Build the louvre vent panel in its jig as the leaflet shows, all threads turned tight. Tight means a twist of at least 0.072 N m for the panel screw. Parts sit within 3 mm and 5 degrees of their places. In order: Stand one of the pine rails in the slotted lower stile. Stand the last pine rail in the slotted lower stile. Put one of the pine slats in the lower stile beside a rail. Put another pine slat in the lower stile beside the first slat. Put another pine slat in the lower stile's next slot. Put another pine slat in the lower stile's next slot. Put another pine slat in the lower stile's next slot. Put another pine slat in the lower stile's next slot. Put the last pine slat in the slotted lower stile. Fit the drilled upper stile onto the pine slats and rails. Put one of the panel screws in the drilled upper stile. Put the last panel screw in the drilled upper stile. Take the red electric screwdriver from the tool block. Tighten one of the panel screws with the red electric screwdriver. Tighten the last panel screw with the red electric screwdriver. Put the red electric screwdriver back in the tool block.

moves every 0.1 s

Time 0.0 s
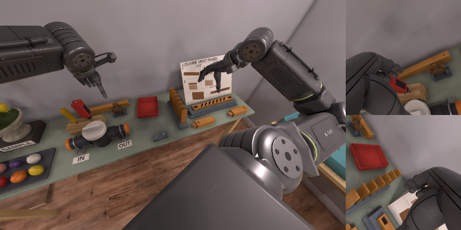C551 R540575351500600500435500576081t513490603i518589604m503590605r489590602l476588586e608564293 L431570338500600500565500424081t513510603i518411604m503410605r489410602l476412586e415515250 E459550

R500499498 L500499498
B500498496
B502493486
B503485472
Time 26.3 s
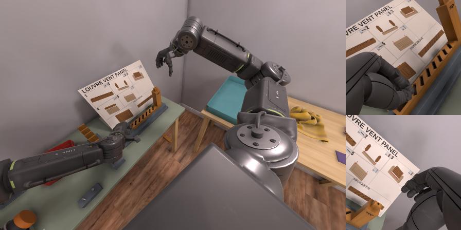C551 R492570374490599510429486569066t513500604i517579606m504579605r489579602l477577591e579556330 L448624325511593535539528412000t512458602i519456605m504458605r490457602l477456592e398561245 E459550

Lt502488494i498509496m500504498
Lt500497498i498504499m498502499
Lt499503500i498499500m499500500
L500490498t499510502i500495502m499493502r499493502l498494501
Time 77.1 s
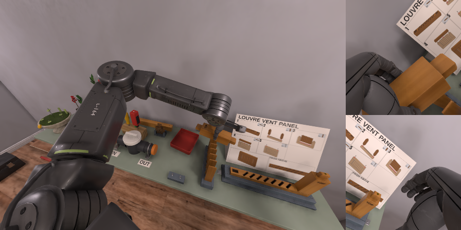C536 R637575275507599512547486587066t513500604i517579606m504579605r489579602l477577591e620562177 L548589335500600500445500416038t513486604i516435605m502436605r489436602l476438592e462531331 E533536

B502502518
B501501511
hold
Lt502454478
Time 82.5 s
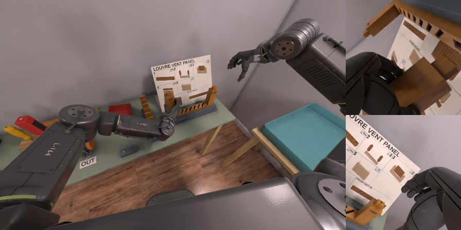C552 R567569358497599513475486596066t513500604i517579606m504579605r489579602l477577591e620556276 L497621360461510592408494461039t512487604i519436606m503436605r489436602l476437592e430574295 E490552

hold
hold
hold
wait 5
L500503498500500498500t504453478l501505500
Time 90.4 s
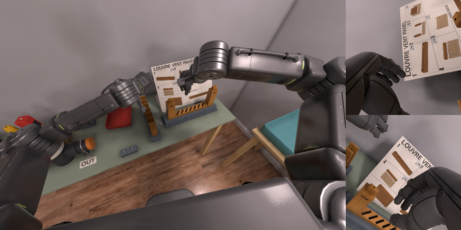C552 R514578340499600506467494594013t513526605i520552605m505552605r492534556l482533550e596542304 L467586357462568563431524432066t512500604i518422606m503421605r489421602l477420590e401576280 E490552

R457531484498498500500e460482520 L443477500487489480500
R458533484e458482519 L439479496487489480500
R459535484499498500500e454483518 L435481491487490481500
R459535484499498500500e451483516 L432484485487490482500
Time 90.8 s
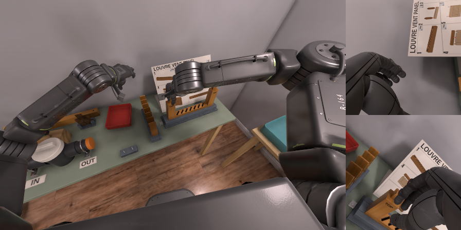C552 R498590335499600503465497594013t513526605i520552605m505552605r492534556l482533550e583537311 L447579357474585546446526420066t512500604i518422606m503421605r489421602l477420590e392571272 E490552

R460535485498498499500e448485514 L430486480488491482500
R461535485e448493513 L430489477488491483500
R463534486498498500500e452506512 L430490475489492484500
R464533486499498500500e455514511 L430491475489492484500
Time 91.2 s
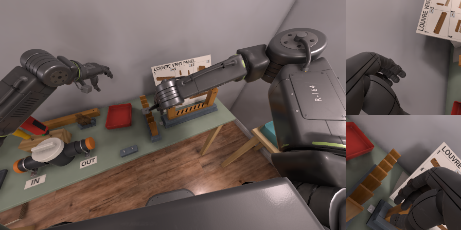C552 R486601331500600502464499593013t513526605i520552605m505552605r492534556l482533550e567534315 L425576351487594532459524412066t512500604i518422606m503421605r489421602l477420590e382567259 E490552

R468531488e461518509 L433492475490492485500
R474528489499499500500 L438492476490492486500
R482526492 L447493479492494488500
R490524495 L459494484493495491500
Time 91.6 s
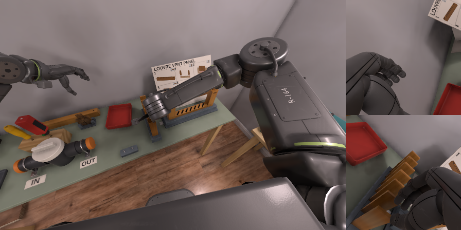C552 R477610327501600500462500593013t513526605i520552605m505552605r492534556l482533550e556539318 L405574343500598521470520407066t512500604i518422606m503421605r489421602l477420590e376563247 E490552

R496522497 L473496489495497494500
R500521499 L486497494
R501517499 L494498496499499499500
R501511499
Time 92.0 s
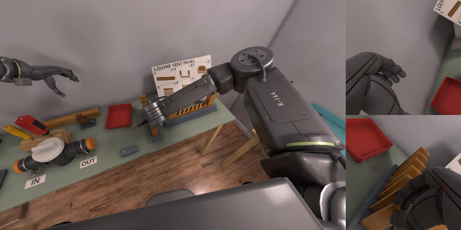C552 R476617327501600500462500593013t513526605i520552605m505552605r492534556l482533550e554544319 L398573341505598517474517405066t512500604i518422606m503421605r489421602l477420590e375562244 E490552

hold
hold
hold
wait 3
R503499500 L503499499
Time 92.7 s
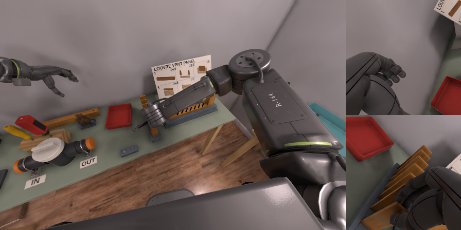C552 R475619327500600500462500593013t513526605i520552605m505552605r492534556l482533550e553545319 L398573340505598517474518405066t512500604i518422606m503421605r489421602l477420590e375561243 E490552

L504499499
hold
hold
hold
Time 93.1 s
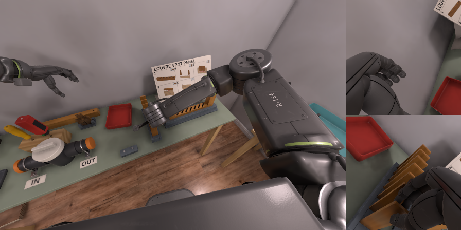C552 R476619327500600500462500593013t513526605i520552605m505552605r492534556l482533550e554545319 L399573340505598517474518405066t512500604i518422606m503421605r489421602l477420590e375562244 E490552

hold
R502499499t500505500i500497500m500497500
Rt500506500i500495500m500495500
Rt500506500m500495500
Rt500506500i500495500m500495500
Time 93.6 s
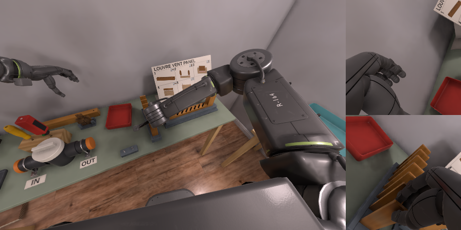C552 R476619327500600500462500593004t513531605i520548605m505548606r492534556l482533550e554545319 L399573340505598517474518405066t512500604i518422606m503421605r489421602l477420590e375562244 E490552

Rt500501500i500495500
R501498499t501510497i499496499m500496498
R501489499t503527486i497488494m499488493r500500498l500500498
R502478499t507541472i496482489m498482487e502483498
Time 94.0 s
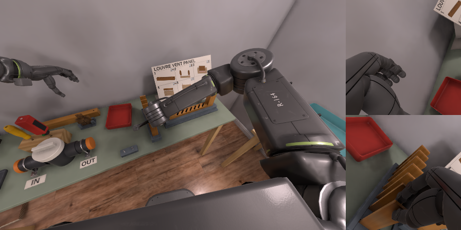C552 R476617327500600500462500593000t513533605i520546605m506546605r492534555l482533549e554545319 L399573340505598517474518405066t512500604i518422606m503421605r489421602l477420590e375561244 E490552

R504465500500499500500t508542469i495479488m498479486r500500497l501500498
R508458503500498500500i496478488l501501498 L502499499
R520460513500494500500m498478486r500500498
R535468524500490500500t507540471r500500498l500500498
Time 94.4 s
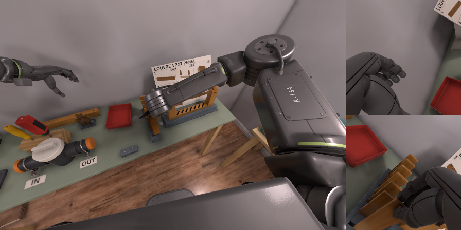C552 R479605329500600500459500591000t513535604i519547605m505546605r492534552l483534547e559537317 L399573341505598517474518405066t512500604i518422606m503421605r489421602l477420590e375562244 E490552

R548477533500486500500i495477487r500500498l500500498e562488486
R556483539500484500500e566491481
R560486541500483500500t506540471r500500498l500500498e565494477
R561488542500483501500e560499475
